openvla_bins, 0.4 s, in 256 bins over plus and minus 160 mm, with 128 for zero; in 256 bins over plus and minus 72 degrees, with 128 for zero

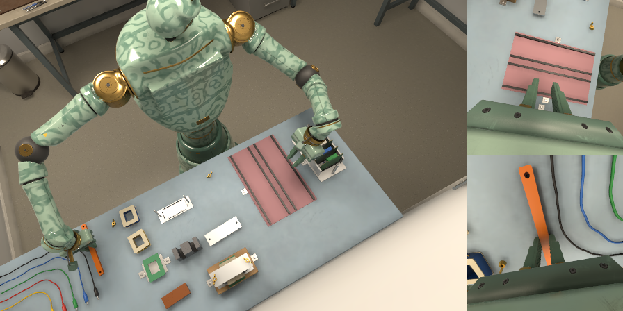R -547 349 1162, 7 41 91, -86 49 -15, 17. L 216 17 1097, -35 58 73, -47 -79 39, 26. Base. Camera 1175, -7 -41 -91

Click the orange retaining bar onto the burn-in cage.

132 113 100 128 128 128 0 128 128 128 128 128 128 60 128 128 128
